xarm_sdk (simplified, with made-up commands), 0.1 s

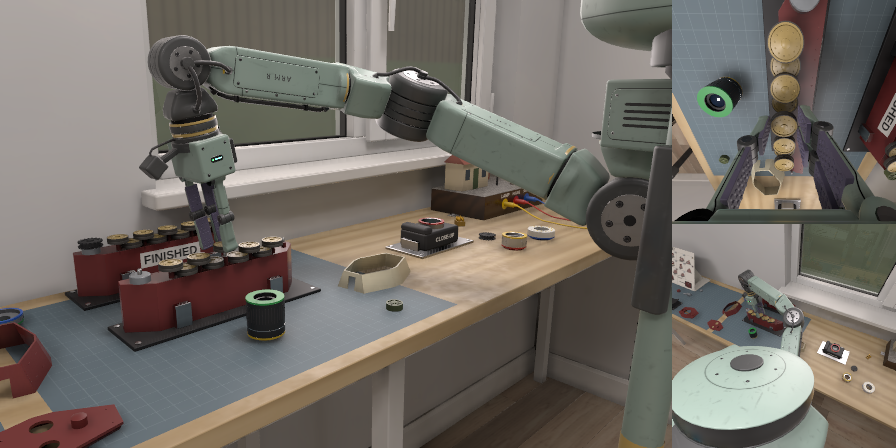R 561 473 902, 4 -18 -98, 98 21 0, 31. Base. Camera -202 725 1113, 84 -49 -24, -51 -86 0
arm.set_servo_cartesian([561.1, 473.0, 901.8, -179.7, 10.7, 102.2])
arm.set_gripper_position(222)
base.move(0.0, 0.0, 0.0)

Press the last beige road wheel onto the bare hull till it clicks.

arm.set_servo_cartesian([562.1, 473.1, 897.6, -179.7, 10.7, 102.2])
arm.set_gripper_position(9)
base.move(-0.1, -0.1, 0.0)
